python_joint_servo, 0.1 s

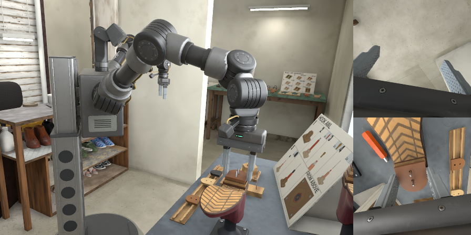R joints -22 132 -23 71 -53 51 43, 367 -744 982, 0 0 -100, -72 69 0, 50. L joints -32 135 40 116 -71 32 149, 446 384 988, 0 0 -100, 0 100 0, 110. Torso joints 602. Base. Camera 24 -1283 1281, 29 92 -25, 96 -29 4
right.servo_j([-0.378, 2.296, -0.396, 1.240, -0.928, 0.893, 0.743])
right.gripper.move(0.050)
left.servo_j([-0.563, 2.351, 0.692, 2.021, -1.232, 0.552, 2.592])
left.gripper.move(0.110)
torso.move(0.602)
base.move(0.000, 0.000, 0.000)

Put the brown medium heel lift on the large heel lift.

right.servo_j([-0.376, 2.290, -0.394, 1.246, -0.927, 0.884, 0.746])
right.gripper.move(0.065)
